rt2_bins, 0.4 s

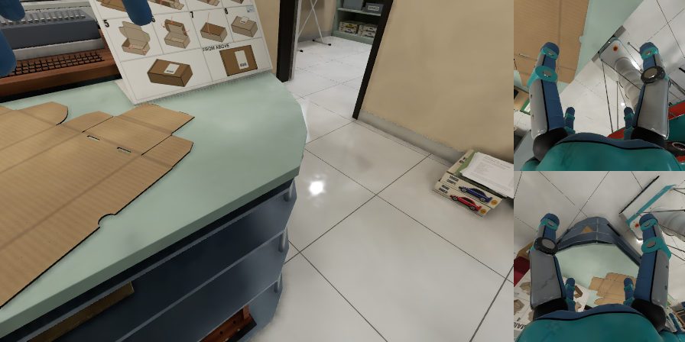R 323 -446 1037, 0 0 -100, 0 100 0, 126, tips 0 -73 123, 72 0 123, 0 72 123, -72 0 123. L 354 -22 972, 0 0 -100, 0 -100 0, 126, tips 0 73 123, 73 0 123, 0 -73 123, -73 0 123. Base. Head -35 40. Camera 147 -49 994, 62 -44 -65, -57 -82 0

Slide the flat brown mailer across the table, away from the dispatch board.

0 128 128 128 128 128 128 0 128 128 128 128 128 128 128 128 128 128 128 128 128 128 128 128 128 128 0 128 128 128 128 128 128 128 128 128 128 128 128 155 127 124 128 128
